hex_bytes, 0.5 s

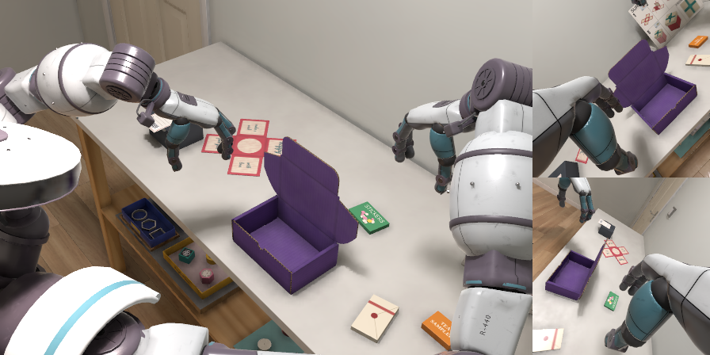R 289 704 865, 0 100 0, -48 0 87, 84, tips 22 6 154, 30 110 155, 6 111 154. L -136 785 999, 0 100 4, -91 1 -41, 84, tips 22 -7 153, 30 -113 155, 6 -112 154. Base. Camera 1034, 0 64 76, 100 0 0

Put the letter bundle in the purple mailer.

8008008008008008004A37FF7A18027FF8298008017F07FFD6B4EF9598417DDBF046A8008897FD8007DC7FD8007EF800800800800
